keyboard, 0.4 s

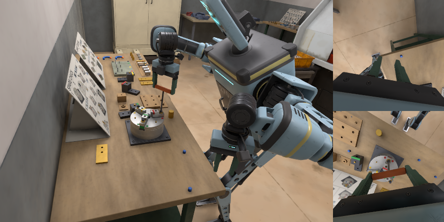R 20 433 885, -1 100 -1, 83 0 -56, 89. L 209 479 463, 0 100 0, -97 0 23, 36. Base. Camera 661, 4 53 85, 100 -8 0

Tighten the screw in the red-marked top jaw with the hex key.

R> d1 s4 e49 x10
